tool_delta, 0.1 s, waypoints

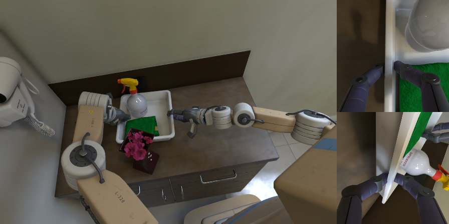R -51 772 473, -80 48 37, -52 -85 -2, 2, tips 0 -12 145, 0 6 147. L -266 784 464, 4 93 35, 99 -9 14, 0, tips 0 8 145, 0 -5 146. Camera 843, -7 84 53, 100 8 0

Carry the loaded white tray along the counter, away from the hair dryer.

R501496502500498500498t500516493i500471481 L499501504501499500500t500479488i500532479
